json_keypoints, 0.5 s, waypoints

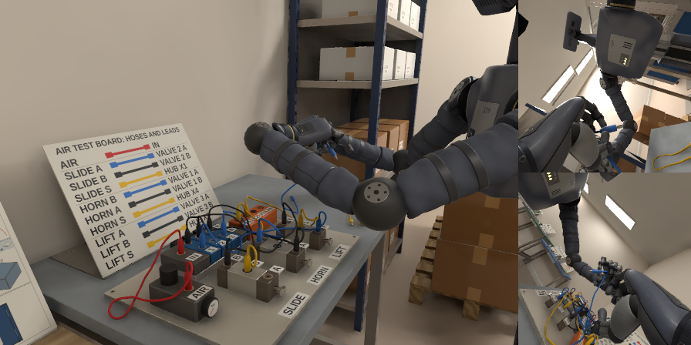R 490 -136 1015, 23 82 -52, -25 57 78, 15, tips 17 26 106, 17 68 107, 6 43 74, -10 41 66, -21 39 60. L 450 -46 1060, -36 -76 -54, 76 9 -64, 0, tips 17 -35 107, 19 -55 109, 6 -45 63, -10 -43 56, -22 -42 51. Base. Camera 449 938 1251, 18 -95 -25, -98 -19 0
{"right": {"points": [463.1, -234.5, 1078.0, 494.6, -145.8, 1001.5, 485.9, -126.1, 1028.6], "thumb": [17.4, 25.9, 106.2], "index": [17.2, 67.8, 107.3], "middle": [5.9, 43.2, 73.7], "ring": [-9.7, 40.5, 65.9], "little": [-21.5, 39.3, 59.6]}, "left": {"points": [493.3, 46.1, 1124.7, 458.0, -44.7, 1053.8, 442.4, -46.5, 1066.8], "thumb": [16.8, -34.6, 106.9], "index": [18.5, -55.1, 108.8], "middle": [6.1, -44.8, 62.8], "ring": [-10.3, -43.0, 55.6], "little": [-22.0, -42.1, 50.9]}, "base": [0.0, 0.0, 0.000]}

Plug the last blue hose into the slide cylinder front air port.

{"right": {"points": [471.6, -216.1, 1098.4, 499.5, -170.6, 989.6, 506.9, -142.8, 1008.6], "thumb": [17.4, 25.8, 106.2], "index": [16.8, 67.7, 107.2], "middle": [5.8, 43.3, 73.9], "ring": [-9.8, 40.5, 66.0], "little": [-21.2, 39.3, 59.6]}, "left": {"points": [493.2, 46.2, 1124.8, 457.8, -44.5, 1054.0, 442.5, -46.3, 1066.7], "thumb": [19.9, -53.6, 95.8], "index": [22.8, -37.1, 96.5], "middle": [6.1, -44.9, 62.8], "ring": [-10.5, -43.3, 55.3], "little": [-21.6, -42.1, 51.0]}}
